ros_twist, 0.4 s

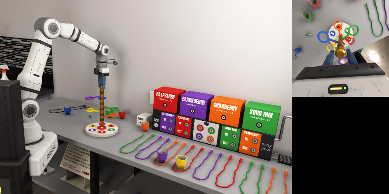R 444 -318 1163, 1 1 -100, -85 -53 -1, 41. Base. Camera -1110 -522 1518, 97 -5 -26, -4 -100 5

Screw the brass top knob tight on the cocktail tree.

twist: {linear: {x: -0.002, y: 0.001, z: -0.001}, angular: {x: 0.00, y: 0.00, z: -0.01}}
gripper: {position: 0.024}
cmd_vel: {linear: {x: 0.000, y: 0.000}, angular: {z: 0.000}}
